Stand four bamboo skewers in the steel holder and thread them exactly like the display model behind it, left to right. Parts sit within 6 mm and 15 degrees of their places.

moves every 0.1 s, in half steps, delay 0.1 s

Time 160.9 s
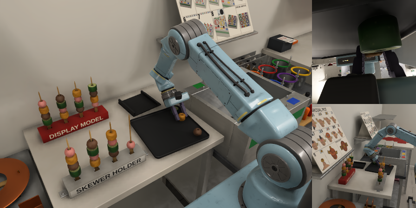C535 R525665458537577448582500558029e525569429

hold
hold
hold
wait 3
R501478498
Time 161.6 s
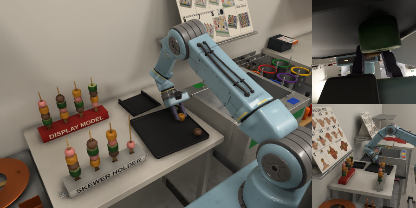C535 R525665458537577448582500558028e525569429

R499454497
R489432487
R476424473
R461424458
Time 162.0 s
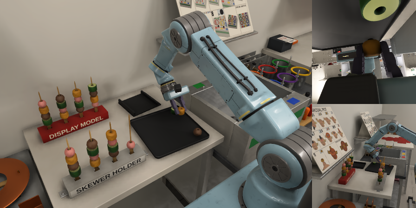C535 R524655456537577448582500558028e526562427

R452430446498500499500
R446436444
R446436444e483454448
R448438445e486458447
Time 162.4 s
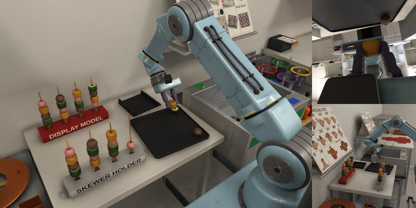C535 R512638444537577448582500558028e523548413

R446438444
R448438445
R448438445
R448438445
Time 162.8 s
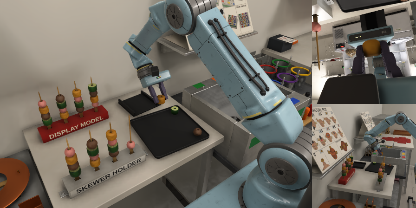C535 R500624431537577448582500557028e521539403

R450440446
R459450455
R470464468
R484482484
